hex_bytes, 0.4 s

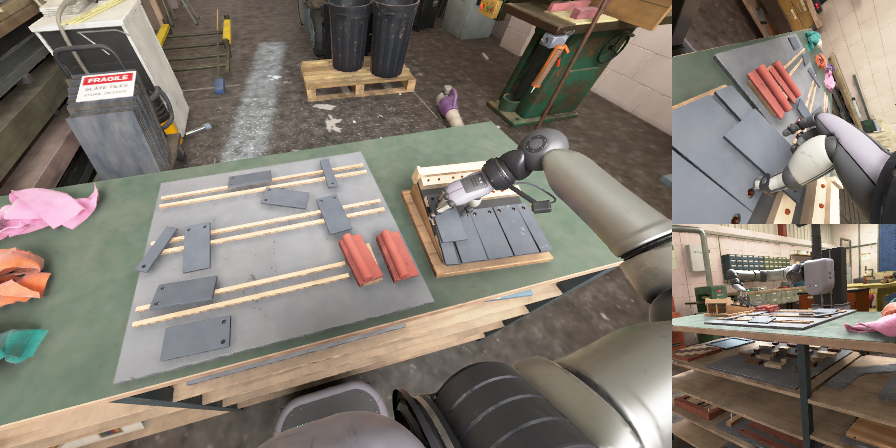R 252 449 368, -3 99 15, -99 -1 -15, 45, tips 12 0 104, 13 78 105, 6 37 62, -8 34 55. Base. Head -14 53. Camera 1352, 0 80 61, 100 0 0

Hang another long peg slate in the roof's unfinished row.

7B58BC6FC800800800719800800800800800800800800800800800800800800800800800
